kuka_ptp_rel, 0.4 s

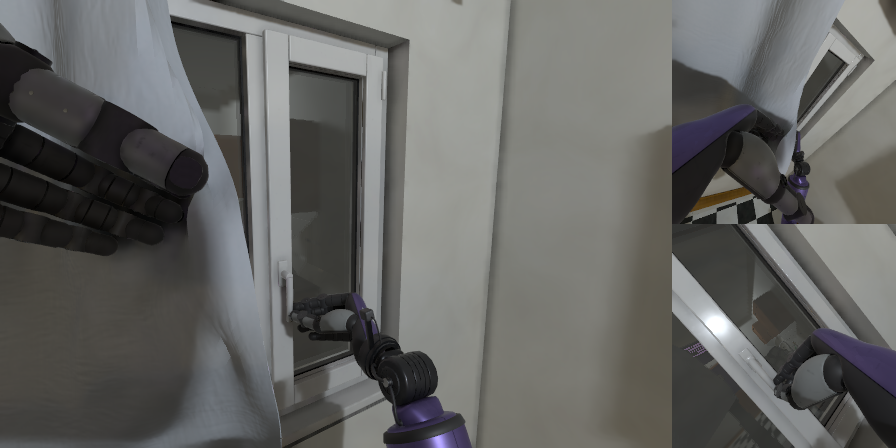R joints 18 8 14 125 -164 52 -110, 850 -450 1374, 83 55 -13, 56 -81 19, 0, tips 25 74 216, 37 94 221, 7 91 220, -22 88 213, -48 91 191. L joints 95 15 -33 125 79 -94 124, 426 -104 1728, -19 -86 -47, -98 14 14, 168, tips 26 19 216, 37 -182 218, 7 -183 219, -22 -184 213, -49 -181 180. Torso joints 644. Camera 111 -57 1740, 81 -56 -16, -56 -83 0

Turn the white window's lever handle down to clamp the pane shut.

R: PTP_REL {A1 -0.97, A2 -1.88, A3 2.08, A4 0.95, A5 0.27, A6 0.01, A7 0.31}
L: PTP_REL {A1 -0.07, A2 0.03, A3 -0.01, A4 0.10, A5 -0.05, A6 0.03, A7 0.04}
